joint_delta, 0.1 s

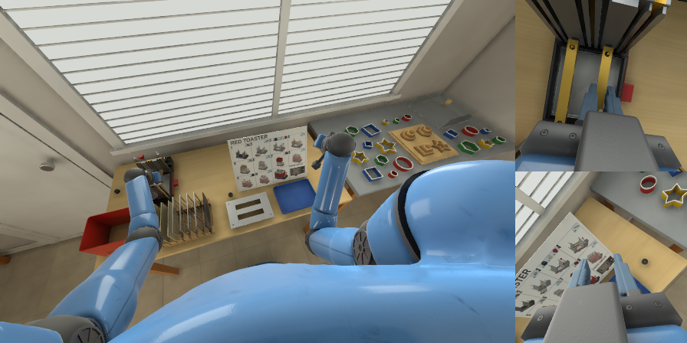R joints 26 9 132 0 -97 16, 510 -422 331, 62 -29 -73, -59 -78 -19, 40. L joints 15 32 56 8 -60 -18, 702 357 84, 47 0 -88, 0 -100 0, 16. Torso joints 760. Base. Camera 99 -20 874, 54 -15 -83, -27 -96 0

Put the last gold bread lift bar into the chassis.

L500499500500501500514
